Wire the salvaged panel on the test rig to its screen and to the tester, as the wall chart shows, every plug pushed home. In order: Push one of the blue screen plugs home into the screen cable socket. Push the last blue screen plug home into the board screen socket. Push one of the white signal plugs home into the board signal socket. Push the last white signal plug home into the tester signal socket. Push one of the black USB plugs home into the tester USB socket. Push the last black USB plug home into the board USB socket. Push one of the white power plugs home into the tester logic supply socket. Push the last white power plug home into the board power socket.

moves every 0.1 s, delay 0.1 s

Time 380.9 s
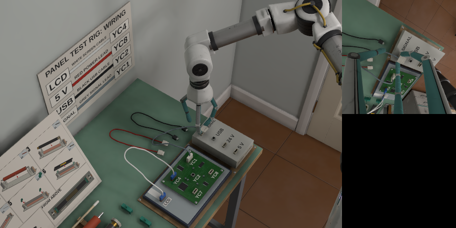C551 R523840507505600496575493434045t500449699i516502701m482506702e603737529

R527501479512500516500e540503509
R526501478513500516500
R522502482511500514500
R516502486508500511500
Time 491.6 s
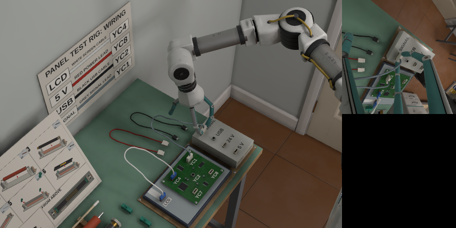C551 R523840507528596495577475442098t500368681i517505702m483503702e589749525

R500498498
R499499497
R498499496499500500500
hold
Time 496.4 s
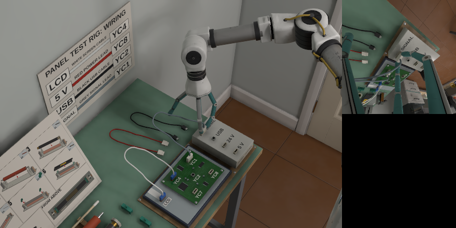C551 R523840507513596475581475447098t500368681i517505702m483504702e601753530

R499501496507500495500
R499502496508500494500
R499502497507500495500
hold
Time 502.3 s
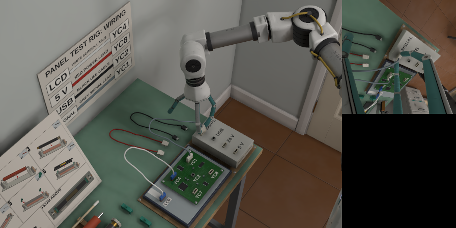C551 R523840507514598487580481443098t500368681i517502701m483500700e599750529

hold
hold
hold
hold
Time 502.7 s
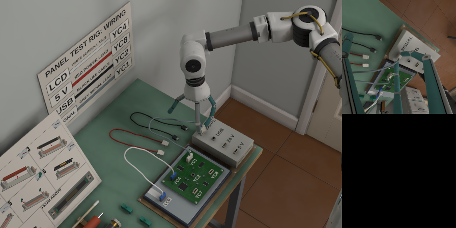C551 R523840507514598487580481443098t500368681i516502700m483501700e599750529

hold
hold
R501500498
R502500497
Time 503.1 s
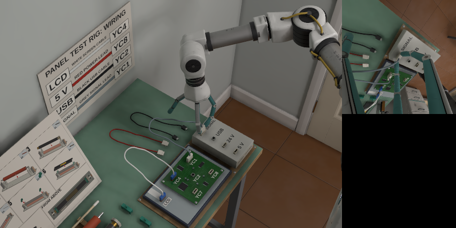C551 R523840507514598487580481443098t500368681i516502700m483500700e599750529

R503500497
hold
hold
hold
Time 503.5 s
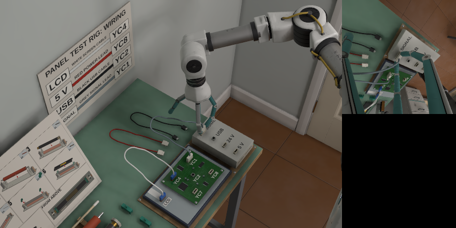C551 R523840507514598487580481443098t500368681i516502700m483500700e599750529

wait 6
R502502498
R502503498
R502504497
R502504498
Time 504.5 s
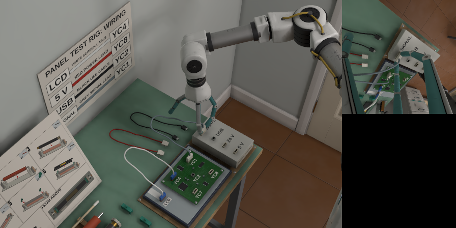C551 R523840507514598487580481443098t500368681i516502700m483501700e599750529

R502504498
hold
hold
hold
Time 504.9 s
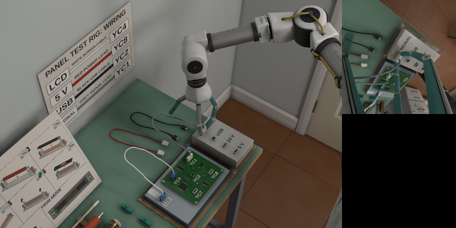C551 R524841506514598487580481443098t500368681i516502700m483501700e600750529

hold
hold
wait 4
R500503499
R499504500
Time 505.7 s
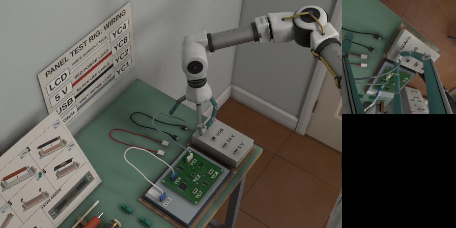C551 R524841506514598487580481443098t500368681i516502700m483501700e600750529

R499505500
R500506500
R500506500
hold
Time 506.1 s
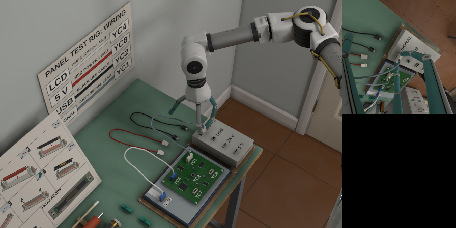C551 R523841507514598487580481443098t500368681i516502700m483501700e599751529

hold
hold
hold
hold
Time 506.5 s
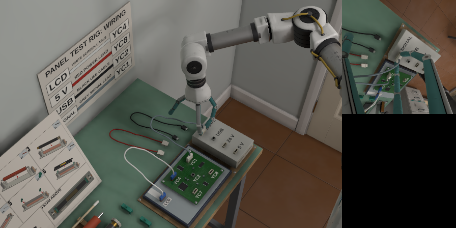C551 R523841507514598487580481443098t500368681i516502699m482501700e599751529

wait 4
R501505499
R502506499
R502507498
R502508499
R501507499
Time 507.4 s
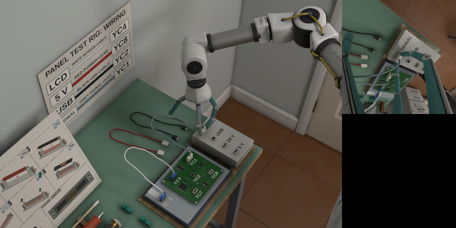C551 R524842507514598487580481443098t500368681i516502699m483501700e599751529

hold
hold
hold
hold
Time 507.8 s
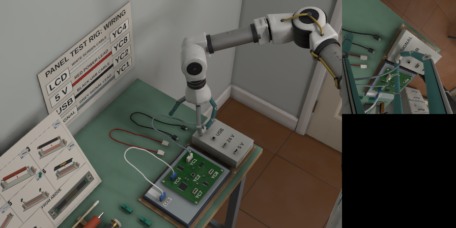C551 R524843507514598487580481443098t500368681i516502699m483501700e599751529

hold
hold
hold
hold
hold
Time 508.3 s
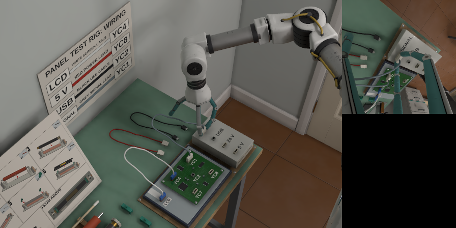C551 R524843507514598487580481443098t500368681i516502699m483501700e599751529

hold
R501501499
R501499499
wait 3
Ri516509500m485509500
Ri514508499m485509499
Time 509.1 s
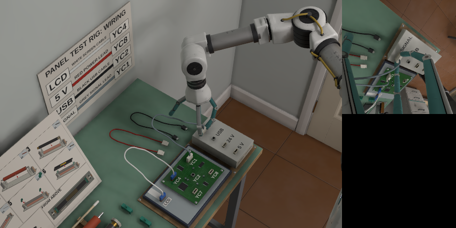C551 R524843507514598487580481443098t500368681i516502699m482501700e599751529

Ri514508498m485509499
Ri508506500m492506500
Ri499504501m503503500
Ri496503501m506503500
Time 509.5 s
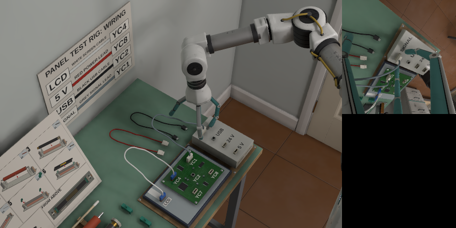C551 R524843507514598487580481443121t500368681i531512698m467512700e599751529

Ri495501501m507501500
Ri497501500m504501500
hold
hold
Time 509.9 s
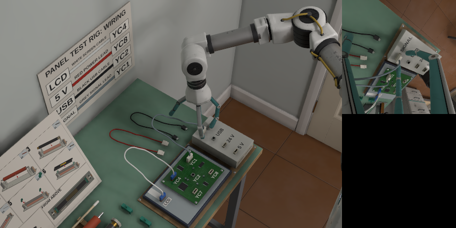C551 R524843507514598487580481443114t500368681i526514699m474514700e599751529

R500493498i499500500
R500486498
R501474498
R502464497
R504456497
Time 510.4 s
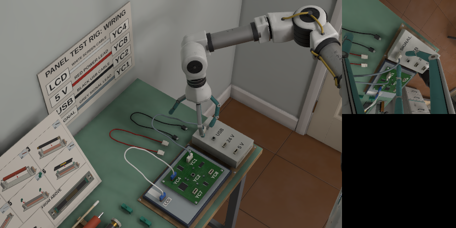C551 R524838507514598487580481443114t500368681i525514699m475514700e600749529

R504452496e507480500
R504454496
R504459495
R503471496
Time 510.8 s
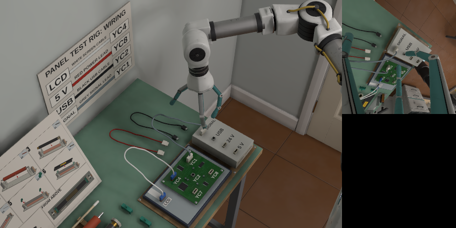C551 R525824506514598487580481443114t500368681i525514699m475514700e602743529

hold
hold
hold
hold
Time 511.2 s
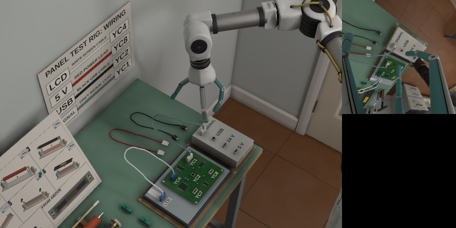C551 R525819506514598487580481443114t500368681i525514699m475514700e603741529

hold
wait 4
Ri494497500m506497500
hold
Rm506497500
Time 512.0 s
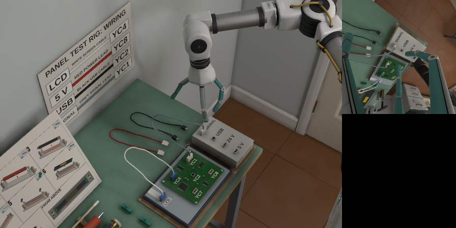C551 R525819506514598487580481443107t500368681i521512699m479512700e603741529

Ri495497500m506497500
hold
hold
hold
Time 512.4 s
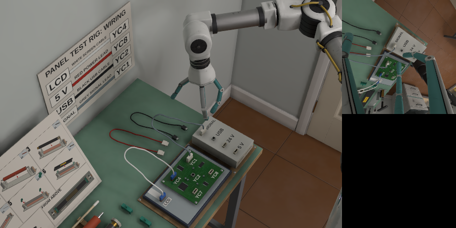C551 R525819506514598487580481443099t500368681i516509699m485509700e603741529

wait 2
R498499506501500501500
R495501514503501503500
R491503527505502505500
R487506535506503507500
R483511538507503508500
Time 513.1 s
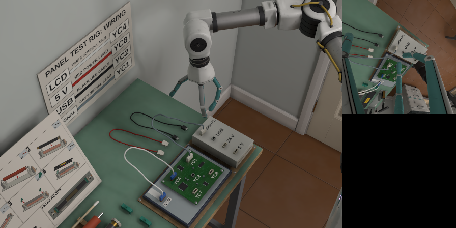C551 R523820511511599490580485441099t500368681i516509699m485509700e604742530

R479517537507503508500
R475524532508502508500
R473529528508502507500
R474531522507502507500
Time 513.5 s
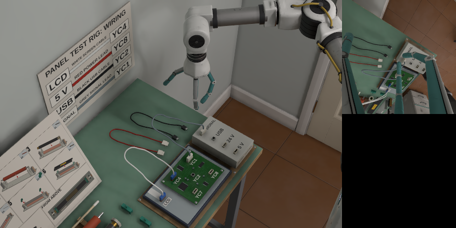C551 R516826523503600496578495438099t500368681i516509699m485509700e602744529

R478533516505502506500
R483534509e487512497
R489534503502501502500e489514497
R492530499e491512497
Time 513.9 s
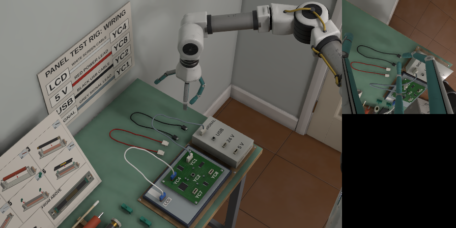C551 R509837529498600501577503437099t500368681i516509699m485509700e598748528

R495524497
R497514498
hold
hold
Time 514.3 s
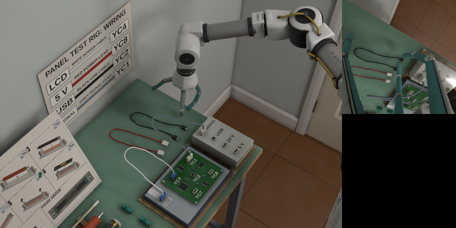C551 R507844529498600502577503436099t500368681i516509699m485509700e596751528

R500499498
hold
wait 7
R500503496
R500508492
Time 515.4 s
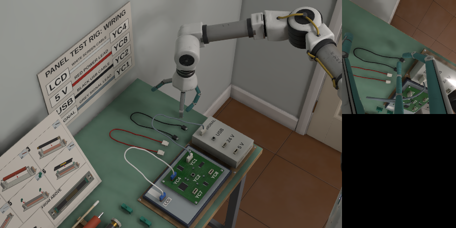C551 R507845529497600502577503436099t500368681i516509699m485509700e596751528

R500516487
R499521484
R499524484
R500523486
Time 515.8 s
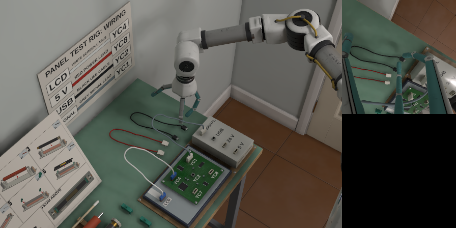C551 R506851525498600502577503436099t500368681i516509699m485509700e594753527

R500518490
R501514494
R501510496
R500507498
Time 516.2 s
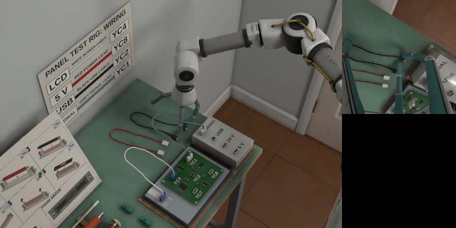C551 R506856523498600502577503436099t500368681i516509699m485509700e593756527

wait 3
R501498499
R501497499m499499500
hold
hold
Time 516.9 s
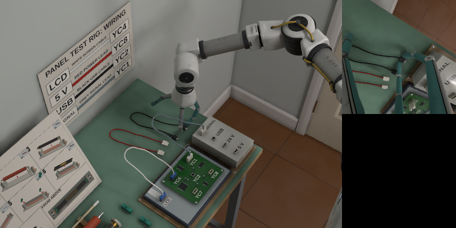C551 R506857523497600502577503436099t500368681i516509699m485508699e593756527

hold
Rm500501500
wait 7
Ri496497501m505497501
hold
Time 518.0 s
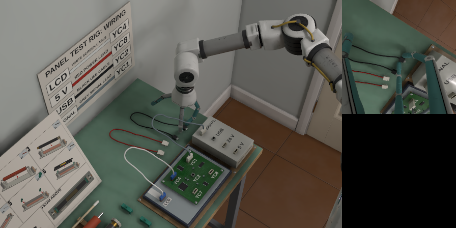C551 R506857523497600502577503436098t500368681i515509699m485509700e593756527

Ri495497500m505497500
Ri494497499m506497499
Ri492497499m508496498
Ri492498499m509497498
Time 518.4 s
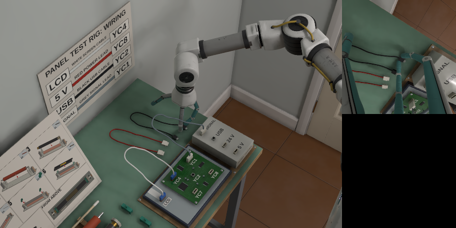C551 R506857523497600502577503436092t500368681i512505700m489505700e593756527

Ri491499498m510498497
Ri488499497m512499496
Ri487500496m513500496
Rm513501496
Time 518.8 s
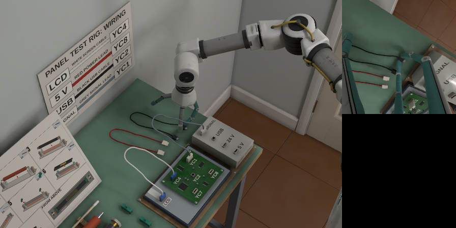C551 R506857523497600502577503436092t500368681i512505701m489505700e593756527

hold
hold
R502495500
R504489501
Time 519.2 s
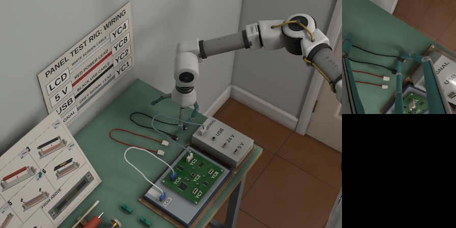C551 R506857523497600502577503436092t500368681i511506701m489506700e593756527

R508479505500501500500
R513471507501503500500
R518464508501505499500
R524461506501507498500
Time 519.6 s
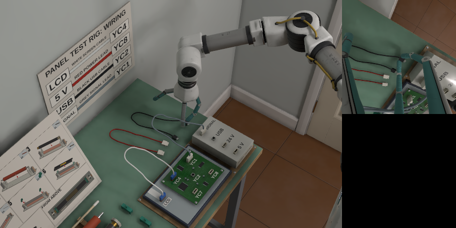C551 R510850525498600503576504435092t500368681i511506701m489507700e597753528

R530461501500509498500
R536464494500509497500e531481508
R539470485500510497500
R540478476500510497500
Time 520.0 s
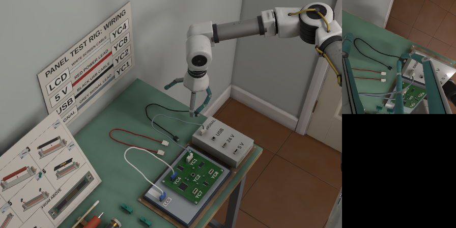C551 R520838525500600503569503428092t500368681i511506701m489507700e607747531

R538487468500510497500
R534493464500509497500
R525498461500508497500
R517502460500507497500
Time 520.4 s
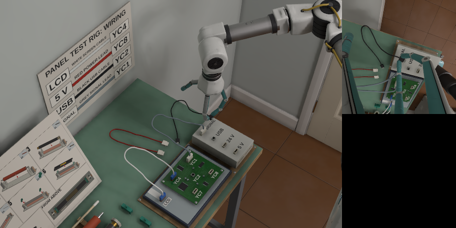C551 R531836514503600504561501421092t500368681i511507701m489507700e613745532

R508505461500505498500
R502507464
R498507472500502499500
R497505480
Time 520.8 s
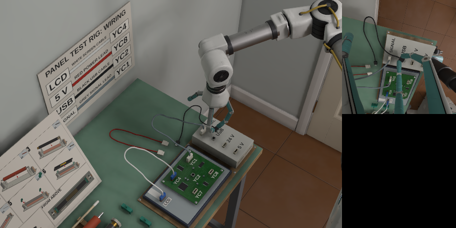C551 R532838503504600504558500418092t500368681i511507701m489507700e610746531

R497503488
hold
hold
hold
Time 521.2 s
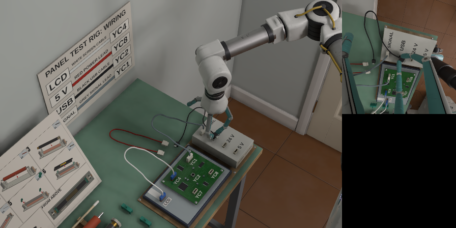C551 R531839501505600503557500418092t500368681i511507701m489506700e608746531

hold
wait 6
R500503500498497501500
R500508501495495501500
R500510501495495501500
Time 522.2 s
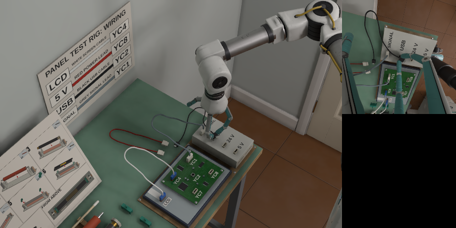C551 R531839501505600503558499419092t500368681i511507701m489506700e608747531

R501510500
R501508499
R501506499
R500505499
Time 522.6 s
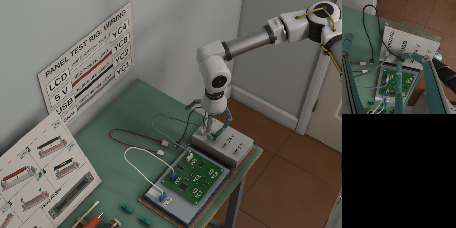C551 R531843501504600499561497421092t500368681i511507701m489506700e609749531

R500505499
hold
hold
hold
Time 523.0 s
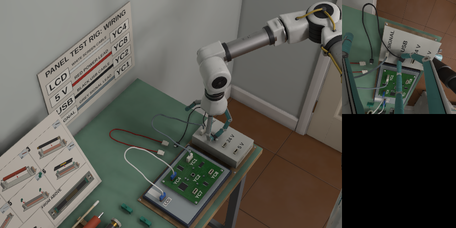C551 R531843501504600499561497421092t500368681i512507701m490506700e609749531

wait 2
Ri490498497m509500497
hold
Rm509500498
hold
R501503499
R501504499
R501505498e500499500
R500505498
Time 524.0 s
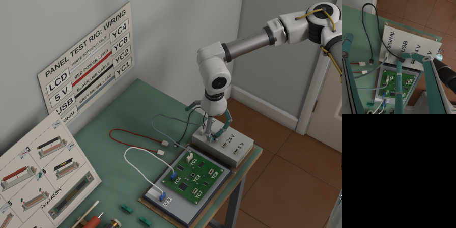C551 R531844501504600499561497421093t500368681i512507700m490507699e609749531

R500504498
hold
hold
hold
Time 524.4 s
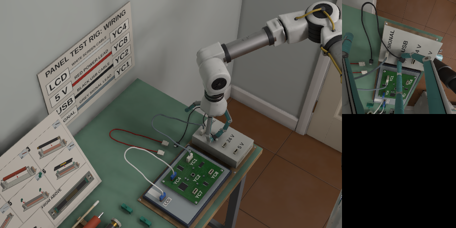C551 R531844501504600499561497421093t500368681i513507700m490507699e609748531

R501501499
R501498499
R501496499
R501495499
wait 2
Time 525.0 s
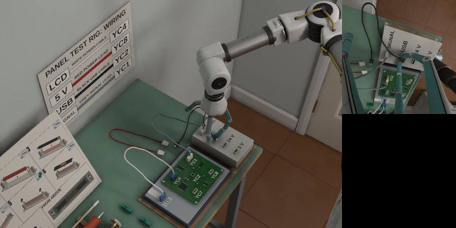C551 R531843501504600499561497421093t500368681i512507700m490507700e609748531

hold
hold
hold
R500498498
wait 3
R500497499
R500496499
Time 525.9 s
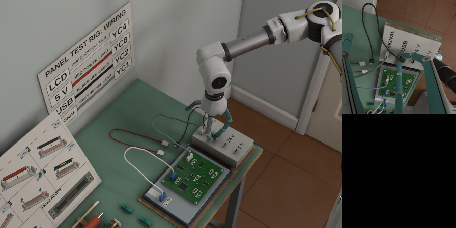C551 R531843501504600499561497421093t500368681i512507700m490507700e609748531

hold
hold
hold
hold
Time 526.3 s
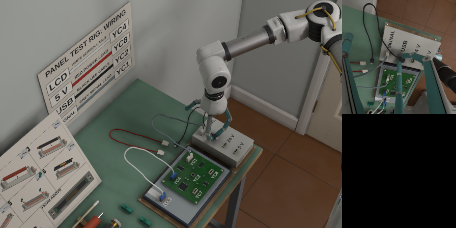C551 R531842501504600499561497421093t500368681i512507700m490507700e609748531

Ri482490493m516489493
Ri481489492
Ri481491493m517490493
Ri483497494m517499495
Rm517503496
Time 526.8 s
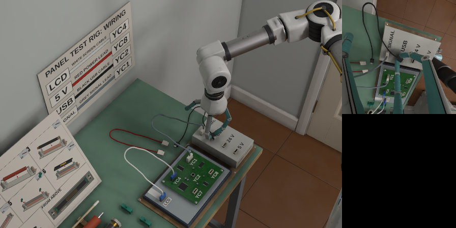C551 R531842501504600499561497421090t500368681i511501699m490498699e609748531

Rm516503496
hold
hold
hold
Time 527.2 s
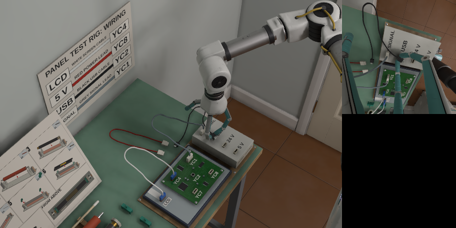C551 R531842501504600499561497421090t500368681i511502699m490501699e609748531

R501497498503499503500
R501496498507498506500
R501494497512497510500
R501494496516496512500
R500494496518495514500
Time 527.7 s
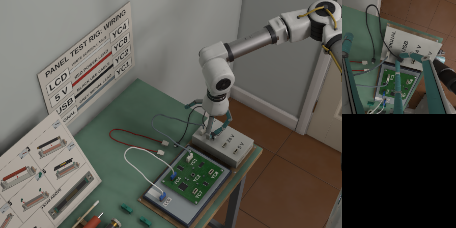C551 R531842501498600507563507422090t500368681i511502699m490501699e611746532

R500494496519493515500
R500496497518491515500
R501497497518490515500
R501499497518489515500
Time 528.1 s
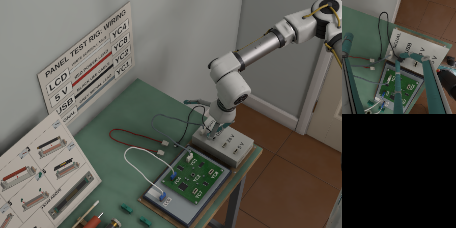C551 R530840502481595525565531431090t500368681i511502699m490501699e613745532

R501500497518489515500e506500501
R501502497518488516500
R502503497517488516500
R503505497516488517500
